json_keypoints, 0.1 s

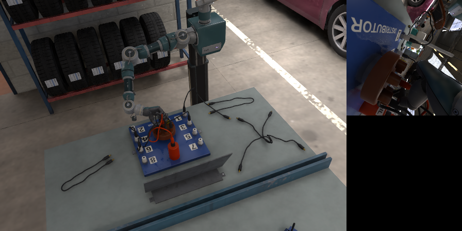R 481 -455 93, 90 31 -29, -34 94 -4, 15, tips 17 25 107, 17 67 107, 7 44 74, -10 40 66, -22 40 58. Base. Camera 1683 -717 1283, -71 19 -68, 34 94 -9
{"arm": {"points": [372.1, -492.2, 127.8, 486.4, -471.5, 93.3, 474.7, -438.3, 92.0], "thumb": [16.7, 25.3, 106.6], "index": [17.2, 67.3, 107.3], "middle": [6.6, 43.7, 74.2], "ring": [-10.1, 40.5, 65.9], "little": [-21.8, 40.0, 58.2]}, "base": [0.0, 0.0, 0.000]}

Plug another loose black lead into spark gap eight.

{"arm": {"points": [351.8, -498.1, 134.7, 466.1, -477.0, 100.3, 454.6, -444.6, 99.0], "thumb": [16.8, 26.1, 106.5], "index": [17.2, 67.1, 107.4], "middle": [6.6, 43.7, 74.3], "ring": [-10.2, 39.9, 65.4], "little": [-20.9, 40.0, 58.9]}, "base": [0.1, -0.1, 0.000]}
